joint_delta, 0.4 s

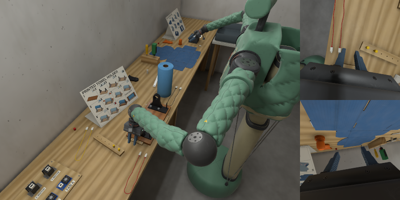R joints 96 88 -131 69 -6 43 -98, 645 -910 131, 71 39 -59, -45 89 4, 66. L joints 95 85 -120 118 61 -79 -49, 553 608 124, 0 34 -94, 100 0 0, 28. Torso joints 845. Base. Camera 148 1199 1098, 32 -67 -67, -90 -43 -1

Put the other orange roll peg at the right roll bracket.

R397424501423817386355500 L499500500500499501500500 T501 B500500500
